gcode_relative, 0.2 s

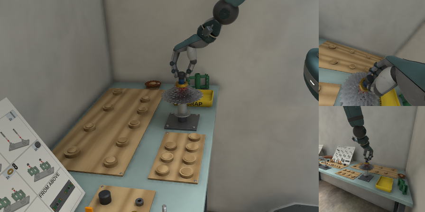R 526 -2 174, 11 25 -96, 92 -40 0, 13, tips 7 34 122, 25 62 125, 6 62 124. Base. Camera 366 951 533, 22 -87 -44, -97 -22 -5

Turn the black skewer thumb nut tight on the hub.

G91 G1 X-0.3 Y-0.3 Z0.0 A2.5 B-1.1 C-2.9 S0.1
M100 (thumb) 1.0 0.1 0.2
M100 (index) -0.2 -0.9 -0.8
